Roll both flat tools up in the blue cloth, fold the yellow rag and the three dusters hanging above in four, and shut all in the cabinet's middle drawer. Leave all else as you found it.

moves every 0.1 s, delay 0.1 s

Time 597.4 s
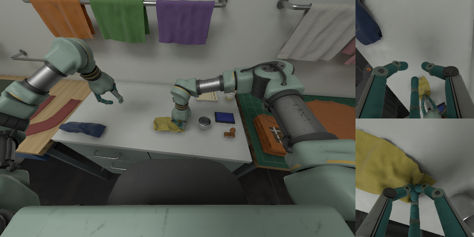C552 R505633344500600500599500485001t500491647i506505647m493504647e569551325 L427598357506598520493480598034t500525647i522488646m478488647e380565296 E500552

L537522492492489493500
L537523492492489492500
L537522492492489492500
L537522493492489493500
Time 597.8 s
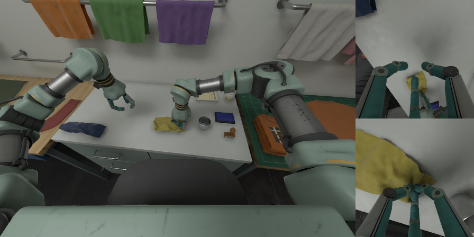C553 R504637342500600500599500485001t500491647i506505647m493504647e568555323 L438610352512598513480490597034t500525647i522488646m478488647e383573297 E500552

L537522493492490494500
L537522493493491494500
L538522492494493495500
L538521492494494495500
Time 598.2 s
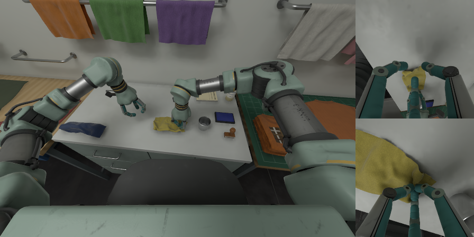C552 R508636341500600500599500484001t500491647i506505647m493504647e572553322 L454616350518598506469500595034t500525647i522488646m478488647e392577301 E500552

L538521492494495496500
L536519493494495496500
L533518493495495497500
L526514494496496497500e519516506
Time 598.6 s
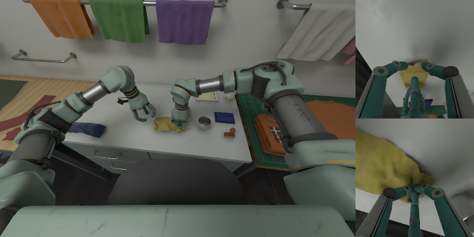C552 R508636341500600500599500484001t500491647i506505647m493504647e572553322 L466624348523597500463509593034t500525647i522488646m478488647e399582304 E500552

L519509495497497498500
L512504497
hold
hold
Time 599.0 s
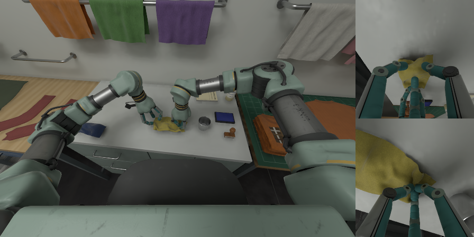C552 R508636341500600500599500484001t500491647i506505647m493504647e572553322 L473628346525597497460514591034t500525647i522488646m478488647e403586306 E500552

L501499499
hold
hold
L494498500500500497500
L487498502499500493500
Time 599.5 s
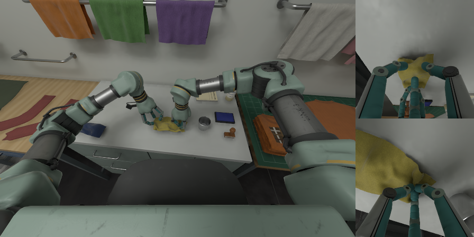C552 R508636341500600500599500484001t500491647i506505647m493504647e572553322 L473628346526597497460514591034t500525647i522488646m478488647e403586305 E500552

L479497503499499489500
L475497504499500487500
L473497504499500485500
L473497505499500485500
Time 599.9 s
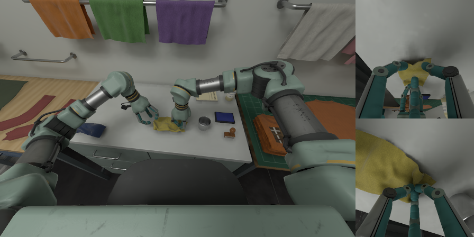C552 R508636341500600500599500484001t500491647i506505647m493504647e572553322 L466628348538592495462521590034t500525647i522488646m478488647e397588299 E500552

L473497505499500485500
L473497505499500485500
L476497504499500487500
L481497503499499489500
